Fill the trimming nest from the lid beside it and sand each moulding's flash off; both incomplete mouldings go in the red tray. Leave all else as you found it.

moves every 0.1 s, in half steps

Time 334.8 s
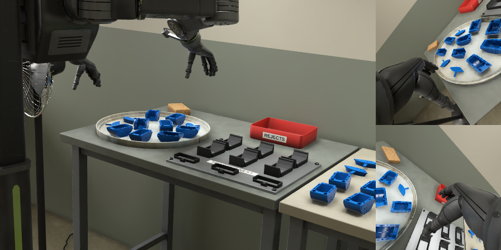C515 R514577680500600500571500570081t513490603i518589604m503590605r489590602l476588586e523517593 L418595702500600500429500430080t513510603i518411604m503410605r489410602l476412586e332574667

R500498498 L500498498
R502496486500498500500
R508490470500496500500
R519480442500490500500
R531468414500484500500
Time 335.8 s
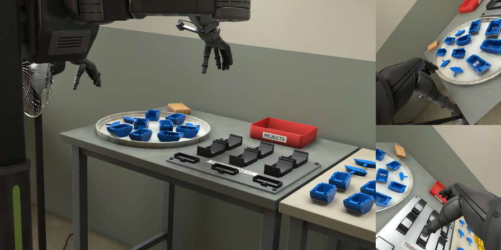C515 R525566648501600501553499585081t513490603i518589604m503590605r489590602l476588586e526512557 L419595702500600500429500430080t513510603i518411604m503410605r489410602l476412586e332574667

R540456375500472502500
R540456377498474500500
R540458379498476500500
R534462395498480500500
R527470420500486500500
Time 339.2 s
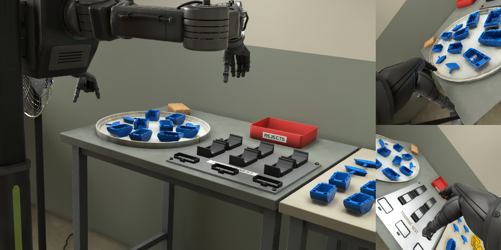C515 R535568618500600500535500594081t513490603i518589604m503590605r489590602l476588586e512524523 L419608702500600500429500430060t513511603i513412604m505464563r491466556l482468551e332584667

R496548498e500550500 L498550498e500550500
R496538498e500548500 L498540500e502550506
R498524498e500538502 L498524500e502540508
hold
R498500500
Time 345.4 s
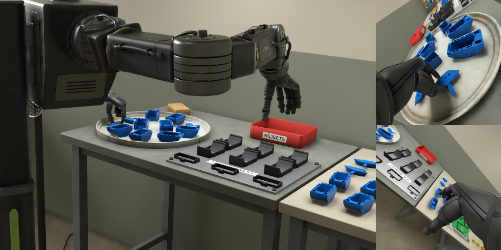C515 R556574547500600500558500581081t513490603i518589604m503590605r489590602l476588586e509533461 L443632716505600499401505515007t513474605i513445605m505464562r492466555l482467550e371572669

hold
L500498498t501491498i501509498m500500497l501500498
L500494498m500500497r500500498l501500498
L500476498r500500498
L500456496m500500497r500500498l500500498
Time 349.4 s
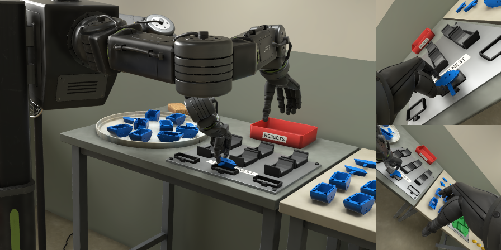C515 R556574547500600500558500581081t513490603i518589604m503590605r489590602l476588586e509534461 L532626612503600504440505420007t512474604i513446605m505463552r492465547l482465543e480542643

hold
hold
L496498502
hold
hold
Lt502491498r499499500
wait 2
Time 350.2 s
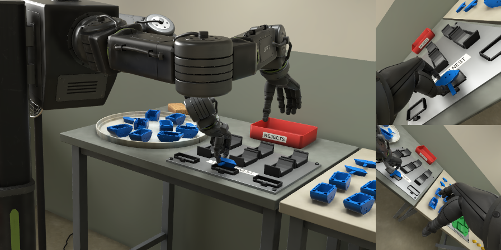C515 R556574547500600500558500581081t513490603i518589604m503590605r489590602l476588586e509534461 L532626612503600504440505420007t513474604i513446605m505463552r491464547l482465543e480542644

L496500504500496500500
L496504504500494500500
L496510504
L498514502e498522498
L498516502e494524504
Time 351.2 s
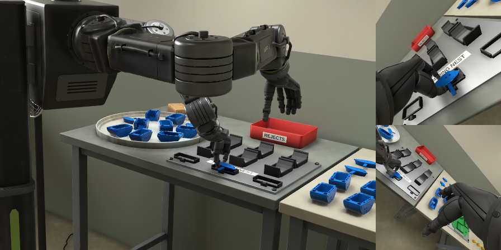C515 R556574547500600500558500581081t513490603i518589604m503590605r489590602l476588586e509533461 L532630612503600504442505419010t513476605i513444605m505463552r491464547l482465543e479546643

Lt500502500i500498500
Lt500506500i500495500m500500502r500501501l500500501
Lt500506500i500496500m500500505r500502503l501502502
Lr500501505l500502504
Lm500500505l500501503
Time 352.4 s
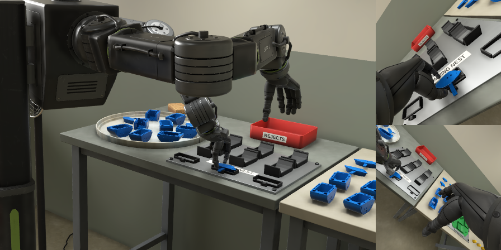C515 R556574547500600500558500581081t513490603i518589604m503590605r489590602l476588586e509533461 L532629613503600504442505419018t513482605i513439605m505464562r491466555l482467549e479546644

L498470500r500500501l501500501
L498444500e504454504
L496424500l500500501e502432508
Re502498502 L496422502e504422500
L496446502e504444494
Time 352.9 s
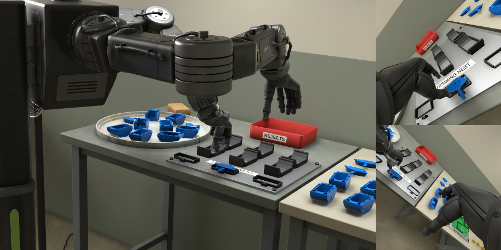C515 R556574547500600500558500581081t513490603i518589604m503590605r489590602l476588586e509533461 L532617612504600504442506419018t513483605i513439605m505464562r491466556l482467550e480536645

L498472502
L498492500
hold
hold
B501500499
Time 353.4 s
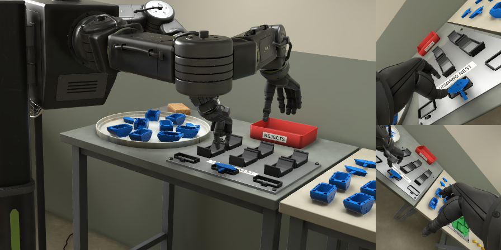C515 R556574547500600500558500581081t513490603i518589604m503590605r489590602l476588586e509533461 L532615612503600504442505419018t513483605i513439605m505464562r491466556l482467550e480532644

B507501494
B518503485
B531504475
B540505468
B546506463
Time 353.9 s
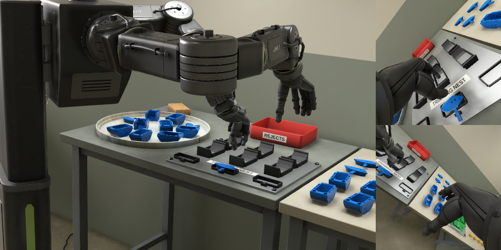C515 R566574544500600500564500576081t513490603i518589604m503590605r489590602l476588586e512533462 L547615612504600504436505424018t513483605i513439605m505464562r491466556l482467550e495532647

B548506462
B545505464
B537504469
B526503478
B514502488
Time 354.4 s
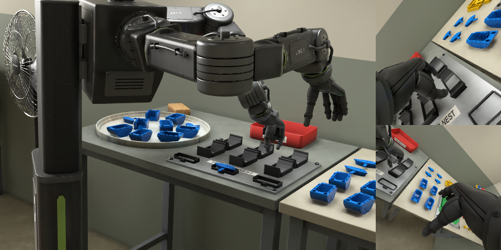C515 R580575540500600500572500569081t513490603i518589604m503590605r489590602l476588586e517533464 L569615609504600504428505431018t513483605i513439605m505464562r491466556l482467550e523532650

hold
hold
hold
hold
hold
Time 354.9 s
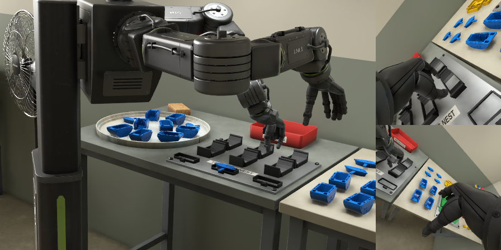C515 R580574539500600500573499569081t513490603i518589604m503590605r489590602l476588586e517533464 L569615608504600504427505432018t513483605i513439605m505464562r491466556l482467550e524532650

hold
hold
hold
L490498522t500503500i500497500e496486512
L485500548e492468522
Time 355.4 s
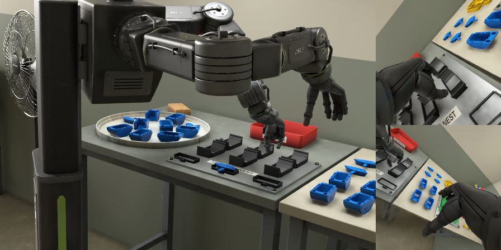C515 R580574539500600500573499569081t513490603i518589604m503590605r489590602l476588586e517533464 L569615609504600504427505432019t513483605i513438605m505464562r491466556l482467550e524532650

L475502586e481462556
L466502615e467478590
L458502635e454482611
L456504641498500502500e444484613
L456504643e436482607
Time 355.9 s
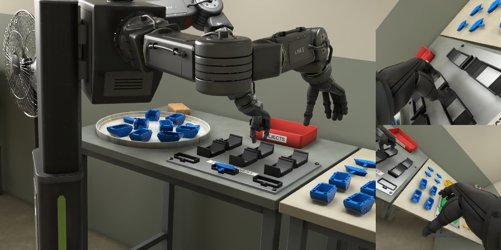C515 R580574540500600500573500569081t513490603i518589604m503590605r489590602l476588586e517534464 L561616637504600503427505432023t512485605i513436605m505463562r491466556l482467550e516526669

L456502643
L452502641500502502500e406510615
L448502641e386528620
L440504639e366550616
L434504635500500500500e346560606
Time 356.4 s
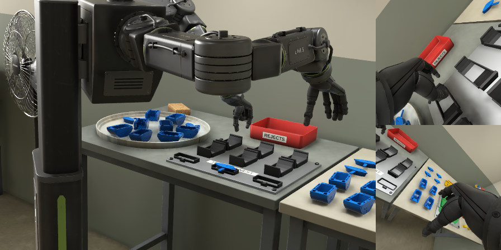C515 R580574540500600500573499569081t513490603i518589604m503590605r489590602l476588586e517533464 L550617667503600502426503433023t512485605i513436605m505463562r491466556l482467550e494528695

Re504500500 L426506631500500502500e333564588
L418504627e329552567
L410504621500500500500e331540544
L402502613500500500500
L392504606
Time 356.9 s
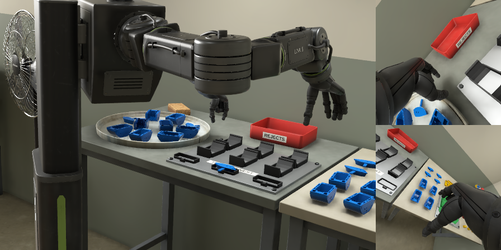C515 R580574540500600500573499569081t513490603i518589604m503590605r489590602l476588586e517533464 L532617694502600501426502433023t512485605i513436605m505463562r491466556l482467550e457539709

L385504598
L379504588500500500500
L373504578498500502500
L367504568
L363502560e361498444
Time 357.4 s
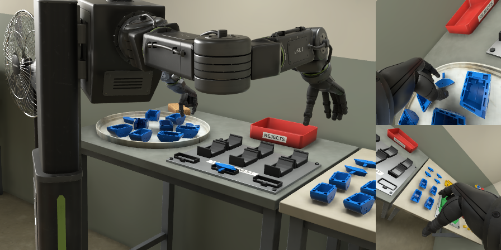C515 R580574540500600500573500569081t513490603i518589604m503590605r489590602l476588586e517533464 L504619713501600500426501433023t512485605i513436605m505463562r491466556l482467550e423539705

L361502554e369492436
L361502550500502500500e385484432
L359504550500502502500e403472435
L361504550
L363506550
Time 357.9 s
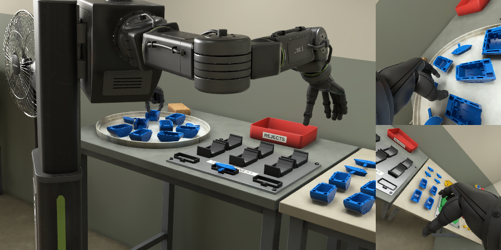C515 R580574540500600500573500569081t513490603i518589604m503590605r489590602l476588586e517533464 L477619723501600500425501434023t512485605i513436605m505463562r491466556l482467550e398534691

L369506548
L395514538
L424520527
L458518513
L482508506
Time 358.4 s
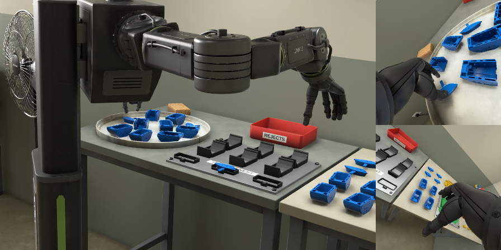C515 R580574540500600500573500569081t513490603i518589604m503590605r489590602l476588586e517533464 L455623731501600500425501434023t512485605i513436605m505463562r491466556l482467550e394527686

hold
hold
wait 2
L500500498
L502500496
hold
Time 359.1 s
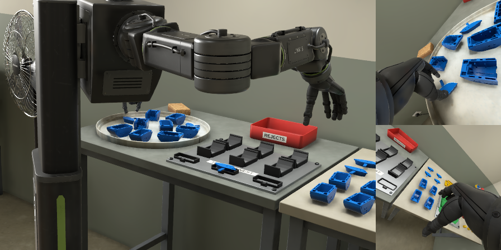C515 R580574540500600500573500569081t513490603i518589604m503590605r489590602l476588586e517533464 L455623731500600500425501434023t512485605i513436605m505463562r491466556l482467550e394527686

hold
hold
L496518496498500500500
L494534496498500502500t500496500i500503500
L494540496t500494500i500505500
L496532498i500505500
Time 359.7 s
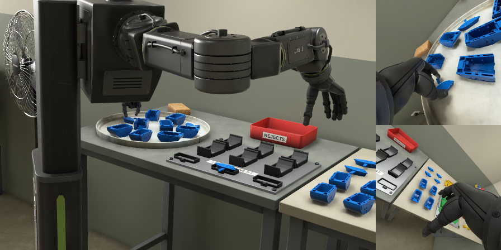C515 R580574540500600500573500569081t513490603i518589604m503590605r489590602l476588586e517533464 L455628730500600499425499434018t513482605i513438605m505463562r491466556l482467550e394530687

L498524498t500495500i500505500
L500520498t500496500i500505500
Lt500496500i500505500
Lt500496500i500505500
Lt500496500i500505500
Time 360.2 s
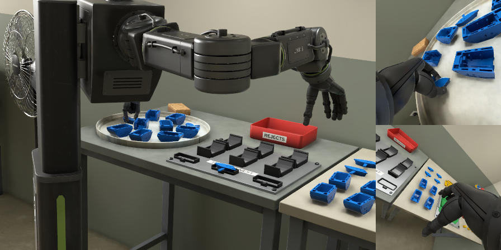C515 R580574540500600500573500569081t513490603i518589604m503590605r489590602l476588586e517533464 L455632730500600499425499434010t513477605i513445605m505463562r491466556l482467550e394534687

Lt500498499i500502499
Lt500494498i501506498m500500499r500500499l500500499
Lt501491497i502509497m500500497r500500497l501500498
hold
Lm500500497l501500498
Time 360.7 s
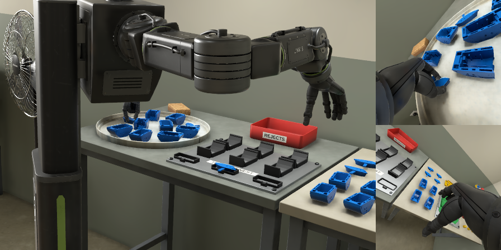C515 R580574540500600500573500569081t513490603i518589604m503590605r489590602l476588586e517533464 L455632730499600499425499434007t513475604i513447605m505463560r492466553l482467548e394534687

Lm500500497r500500498l501500498
L498496500r500500498
L498478500m500500497r500500498l500500498
L500456498
L514438486m500500498r500500498l500500498
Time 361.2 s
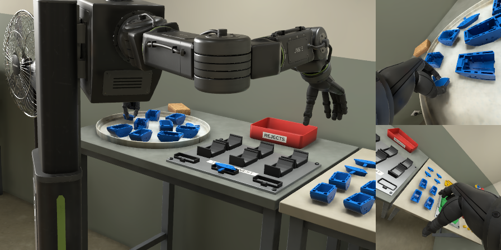C515 R580574540500600500573500569081t513490603i518589604m503590605r489590602l476588586e517533464 L455627730499600499425499434007t513475604i514447605m506463555r492466551l482467545e394531687

L534436472m500500498r500500498
L563452447
L589472429
L607488414m500499499r500499498l500499499
L613496410500502498500e524566526
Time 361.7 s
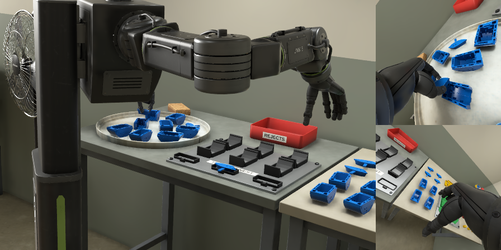C515 R580574540500600500573500569081t513490603i518589604m503590605r489590602l476588586e517533464 L471619717499600500425499434007t513475604i514447605m506463553r492466548l482466544e393532685

L607498410500512498500e539552537
L597498415500526498500
L577498421500546500500
L561498429500562500500
L549498433498572500500
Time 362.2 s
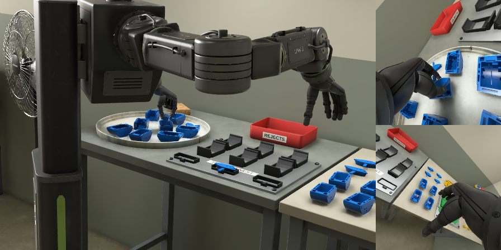C515 R580574540500600500573500569081t513490603i518589604m503590605r489590602l476588586e517533464 L490619699499600500409499458008t513475604i514447605m506462553r492465547l482466543e403538694

L541500437498576500500
L535500439498576498500
L531500440498576498500
L527498440500576498500
L523498440500576500500e544500523
